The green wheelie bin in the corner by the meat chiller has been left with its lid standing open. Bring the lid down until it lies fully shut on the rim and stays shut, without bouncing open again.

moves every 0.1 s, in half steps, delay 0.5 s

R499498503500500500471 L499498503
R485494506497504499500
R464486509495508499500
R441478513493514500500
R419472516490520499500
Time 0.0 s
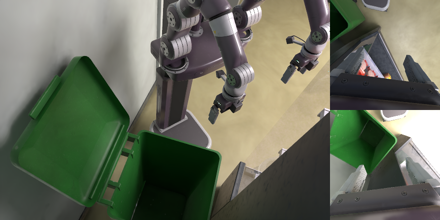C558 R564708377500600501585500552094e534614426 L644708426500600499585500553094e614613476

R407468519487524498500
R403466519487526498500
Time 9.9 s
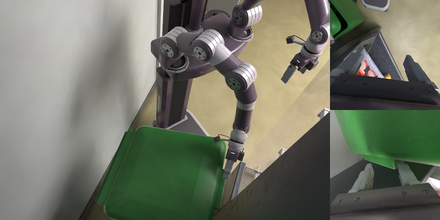C558 R582786340474562426534577553057e578686400 L645708426500600499585500553094e614612475

R501548495504498507500
R501540495503498505500
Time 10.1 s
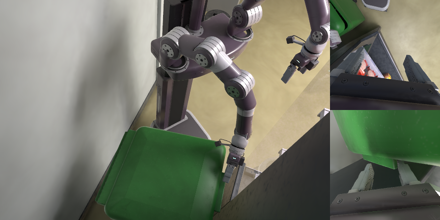C558 R584795339470563428530577556061e579696400 L645708426500600499585500553094e614612475

R499534494502500503500
R499526494502500503500
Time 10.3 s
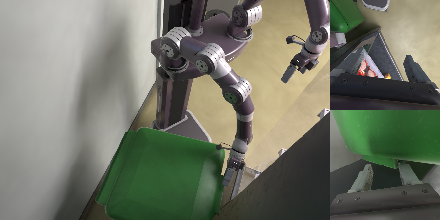C558 R584801339468564430527577557061e579701400 L645708426500600499585500553094e614612475

R499518494
R499514494501500502500
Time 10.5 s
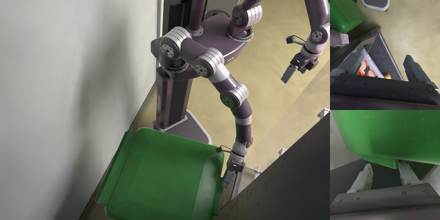C558 R585809339466564431523577560061e578712402 L645708426500600499585500553094e614612475

R495514499501500502503
R495510503
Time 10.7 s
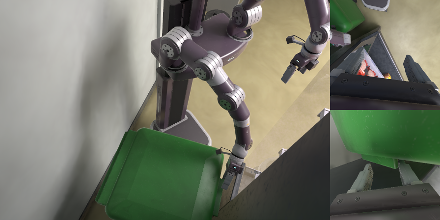C558 R585813339465564432522576561061e577718403 L644708426500600499585500553094e614612475

R497502502
hold
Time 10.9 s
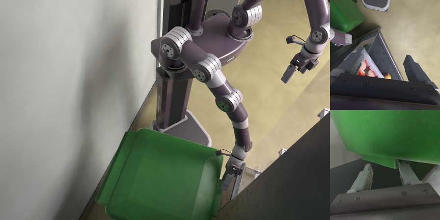C558 R586815338465564432521576561060e576721403 L645708426500600499585500553094e615612475

hold
hold
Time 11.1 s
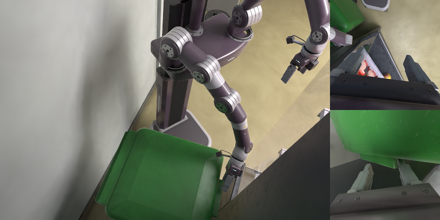C558 R585817338464565433520576562062e575724404 L645708426500600499585500553094e615612475

hold
hold
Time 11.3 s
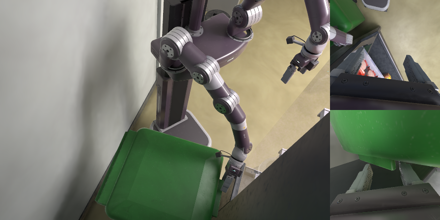C558 R585818338464564433520576562063e575725404 L644708426500600499585500553094e614612475

hold
R496498500
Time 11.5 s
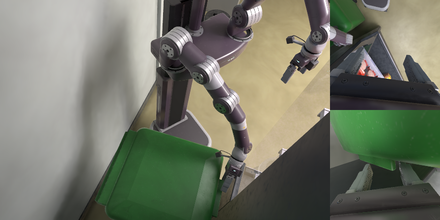C558 R585817338464564433520576562063e575725404 L644708426500600499585500553094e614612475

R494498501
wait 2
R507494508
R516490516500500500530
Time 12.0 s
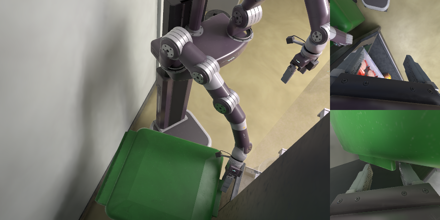C558 R585817338464564433520576562063e575725404 L644708426500600499585500553094e614612475

R518484524
R518478531
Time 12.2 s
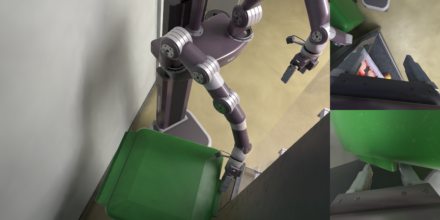C558 R585817338464564432520576562063e575724404 L644708426500600499585500553094e614612475

R519468537
R518456540
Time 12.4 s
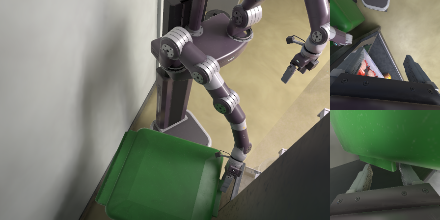C558 R585817338464565433520576562063e575724404 L644708426500600499585500553094e614612475

R516430537
R510410529
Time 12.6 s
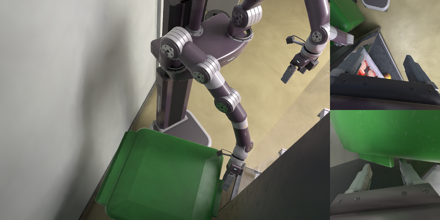C558 R588816341464564432520576562093e577722405 L644708426500600499585500553094e614612475

R501406522501502502500e525398499 Le502502499
R496416516
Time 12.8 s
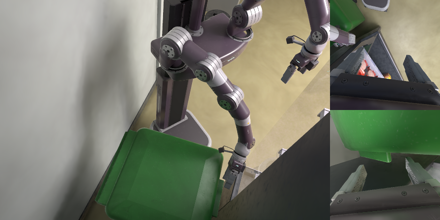C558 R590813345464564432520576562093e580718407 L644708426500600499585500553094e614612475

R493450508
R495482503
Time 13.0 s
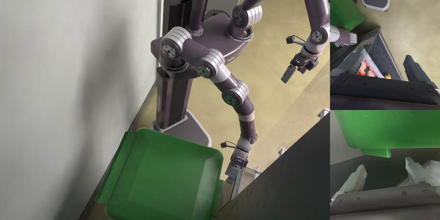C558 R592808348464564432520576562093e582714407 L645708426500600499585500553094e614612475

hold
hold
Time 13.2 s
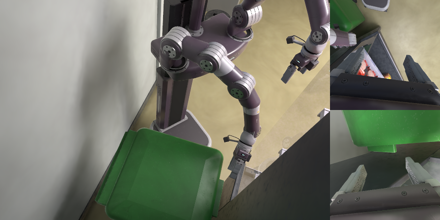C558 R593795351464564432520576562093e587697408 L645708426500600499585500553094e614613475

hold
hold
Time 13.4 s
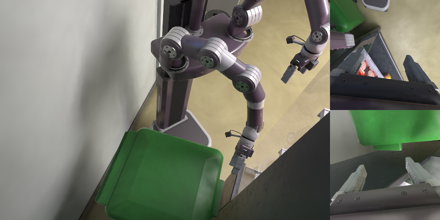C558 R593789352464564432520576562093e587690408 L645708426500600499585500553094e614613475

hold
hold
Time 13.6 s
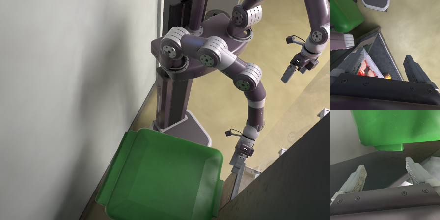C558 R593789352464564433520576562093e587690408 L645708426500600499585500553094e614613475

hold
hold
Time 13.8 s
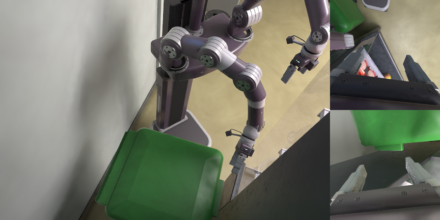C558 R593789352464564433520576562093e587690408 L645708426500600499585500553094e614613475

hold
hold
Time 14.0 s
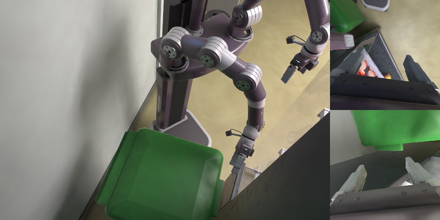C558 R593789352464564433520576562093e587690409 L645708426500600499585500553094e614613476

hold
hold
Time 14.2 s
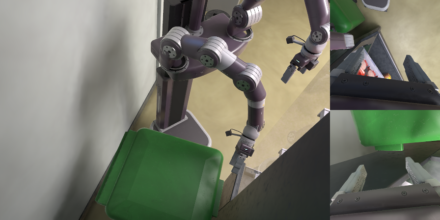C558 R593789352464564433520576562093e587690409 L645708426500600499585500553094e614613476

hold
hold
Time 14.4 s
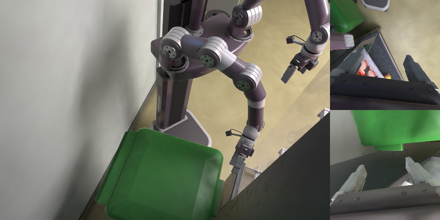C558 R593789352464564433520576562093e587690408 L645708426500600499585500553094e614613476

done
